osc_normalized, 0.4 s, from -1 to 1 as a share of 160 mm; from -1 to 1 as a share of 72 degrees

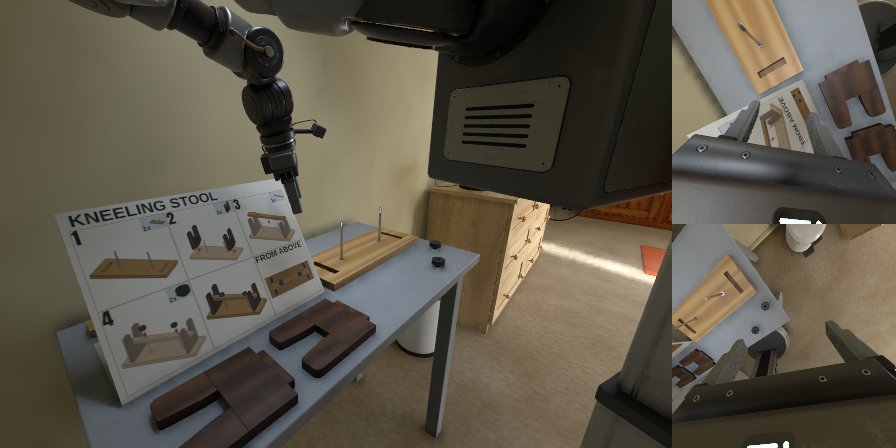R 558 -343 401, 0 0 -100, 0 -100 0, 110. L 465 239 231, 10 -25 -96, -94 30 -18, 66. Base. Camera -156 438 393, 86 -41 -32, -43 -90 0

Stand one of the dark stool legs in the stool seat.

[0.000, 0.000, 0.000, 0.000, 0.000, 0.000, -1.00, -0.211, 0.115, -0.273, -0.002, -0.187, -0.490, -0.19, 0.000, 0.000, 0.000]
